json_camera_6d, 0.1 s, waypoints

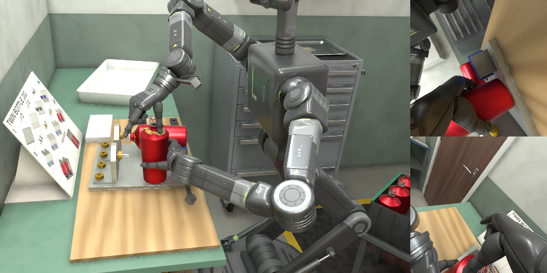R -176 -13 1170, -20 93 32, -73 8 -68, 72, tips 15 -13 123, 16 105 124, 6 44 74, -10 40 66, -22 39 59. L -160 70 1289, -86 1 52, -48 35 -80, 70, tips 15 1 125, 21 -85 126, 5 -84 127, -13 -84 122, -28 -90 108. Base. Camera 762, 5 -89 -46
{"right": {"position": [-0.176, -0.013, 1.170], "rotation": [0.652, 0.370, -0.662, -0.732, 0.082, -0.676], "gripper": 0.072, "thumb": [0.015, -0.013, 0.123], "index": [0.016, 0.105, 0.124], "middle": [0.006, 0.044, 0.074], "ring": [-0.010, 0.040, 0.066], "little": [-0.022, 0.039, 0.059]}, "left": {"position": [-0.160, 0.070, 1.289], "rotation": [0.195, 0.935, 0.296, -0.480, 0.354, -0.802], "gripper": 0.070, "thumb": [0.015, 0.001, 0.125], "index": [0.021, -0.085, 0.126], "middle": [0.005, -0.084, 0.127], "ring": [-0.013, -0.084, 0.122], "little": [-0.028, -0.090, 0.108]}, "base": [0.000, 0.000, 0.000]}

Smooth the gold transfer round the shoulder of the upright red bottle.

{"right": {"position": [-0.183, -0.010, 1.168], "rotation": [0.655, 0.370, -0.659, -0.730, 0.082, -0.679], "gripper": 0.071, "thumb": [0.015, -0.012, 0.123], "index": [0.015, 0.106, 0.124], "middle": [0.006, 0.044, 0.074], "ring": [-0.010, 0.041, 0.066], "little": [-0.021, 0.039, 0.059]}, "left": {"position": [-0.160, 0.069, 1.290], "rotation": [0.199, 0.936, 0.291, -0.489, 0.353, -0.798], "gripper": 0.055, "thumb": [0.015, -0.039, 0.122], "index": [0.020, -0.062, 0.122], "middle": [0.005, -0.072, 0.125], "ring": [-0.012, -0.077, 0.121], "little": [-0.028, -0.089, 0.108]}, "base": [0.000, 0.000, 0.000]}
